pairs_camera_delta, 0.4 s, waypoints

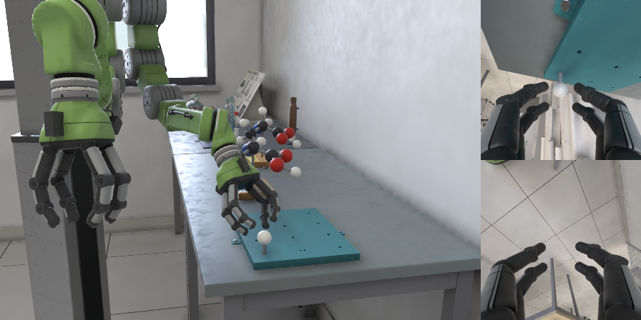R -211 72 626, 5 100 1, 94 -5 -35, 46, tips 18 -31 146, 18 31 147, -18 31 147, -18 -31 147. L 37 132 991, 39 84 -36, 82 -15 55, 38, tips 18 27 146, 18 -27 147, -18 -27 146, -18 27 147. Base. Camera 444, 0 -97 -26

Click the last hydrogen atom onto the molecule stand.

R: position x=+0 y=+0 z=+0 grip=+1 thumb thumb_x=+0 thumb_y=-1 thumb_z=+0 index index_x=+0 index_y=+0 index_z=+0 middle middle_x=+0 middle_y=+0 middle_z=+0 ring ring_x=+0 ring_y=+0 ring_z=+0 | L: position x=+7 y=+16 z=-7 grip=-13 thumb thumb_x=+0 thumb_y=-7 thumb_z=+0 index index_x=+0 index_y=+7 index_z=+0 middle middle_x=+0 middle_y=+6 middle_z=+0 ring ring_x=+0 ring_y=-7 ring_z=+0 | base forward=+0 left=+0 turn_left=+0.0
